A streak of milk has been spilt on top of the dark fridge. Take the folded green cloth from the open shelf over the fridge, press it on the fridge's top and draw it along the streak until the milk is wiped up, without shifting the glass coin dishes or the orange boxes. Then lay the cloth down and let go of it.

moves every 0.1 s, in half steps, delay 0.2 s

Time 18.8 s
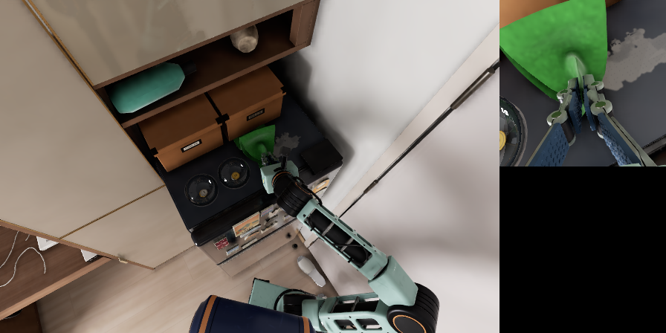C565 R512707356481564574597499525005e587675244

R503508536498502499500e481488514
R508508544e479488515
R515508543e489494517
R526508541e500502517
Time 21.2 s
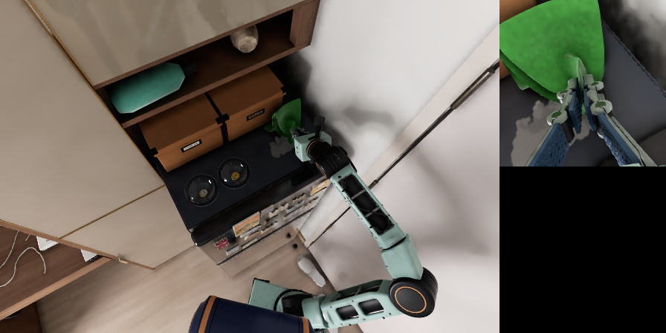C565 R537707381481564574597499525005e594681255

R508502475498500499519
R503500486
R502498496497500501536
R500496500
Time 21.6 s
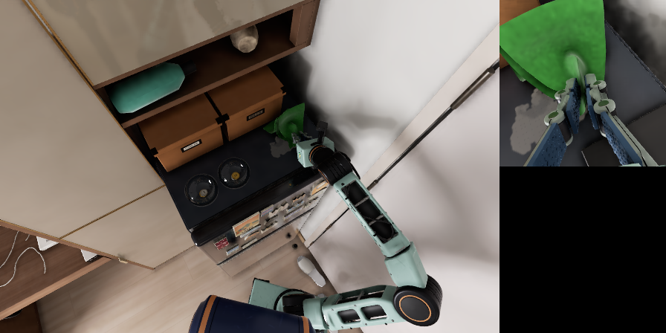C565 R539707376482564575597499524013e595682251

R500490500498500499519
R500476494
R501462487500500500508
R505444478
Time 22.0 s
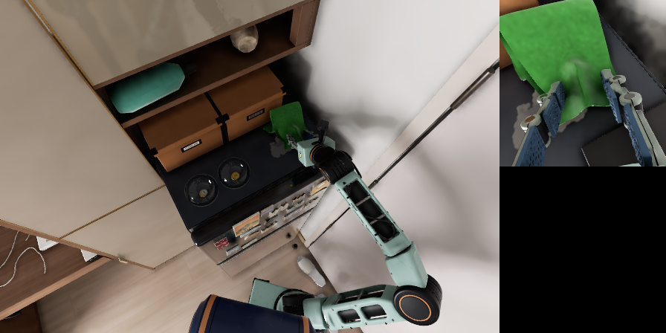C565 R539706376482565574597499525049e595682251

R508432471500500500521
R510428459
R512430449500500500527
R513438447
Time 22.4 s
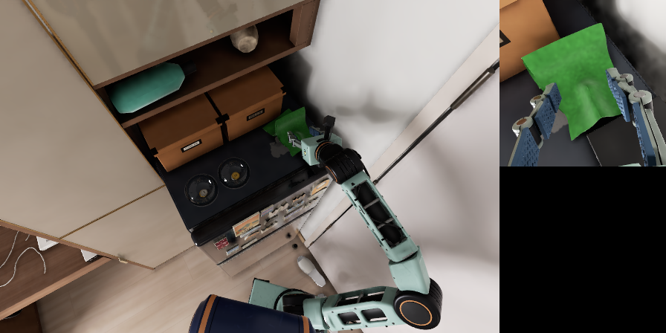C565 R540693370482565574597500525068e595681249

R513448451500500500512
R511464463
R506476474
R503488488
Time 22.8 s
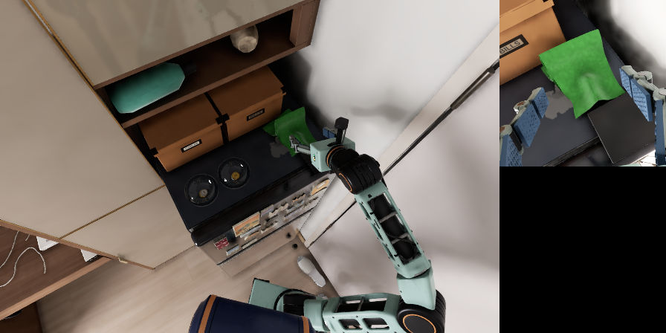C565 R543680360482565574597499525096e595681244

hold
hold
hold
hold
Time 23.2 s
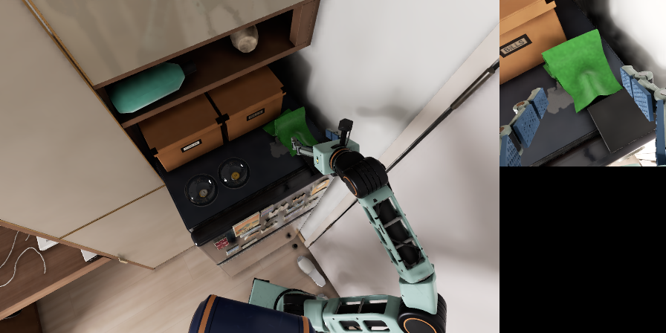C565 R544678357481565574597500525096e595681242

hold
hold
hold
hold
